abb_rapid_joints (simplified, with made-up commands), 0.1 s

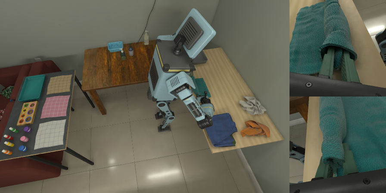R joints 51 53 -85 107 -69 27 -76, 319 -95 823, 0 84 -55, 100 0 1, 16. L joints 97 48 -144 109 30 22 172, 321 137 847, 1 -85 -52, -87 25 -43, 14. Torso joints 503. Base. Camera -337 -923 2207, 5 55 -83, 99 -15 -4
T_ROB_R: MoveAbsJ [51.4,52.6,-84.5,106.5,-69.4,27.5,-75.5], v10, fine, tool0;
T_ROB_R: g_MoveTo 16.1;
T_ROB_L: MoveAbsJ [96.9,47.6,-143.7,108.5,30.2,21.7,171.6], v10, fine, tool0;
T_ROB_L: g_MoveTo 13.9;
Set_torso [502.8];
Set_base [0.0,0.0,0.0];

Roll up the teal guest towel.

T_ROB_R: MoveAbsJ [51.4,52.6,-84.6,106.5,-69.4,27.6,-75.7], v20, fine, tool0;
T_ROB_R: g_MoveTo 8.4;
T_ROB_L: MoveAbsJ [99.0,49.1,-145.4,109.0,27.8,22.9,169.9], v100, fine, tool0;
T_ROB_L: g_MoveTo 3.8;
Set_base [-0.1,-0.1,0.0];
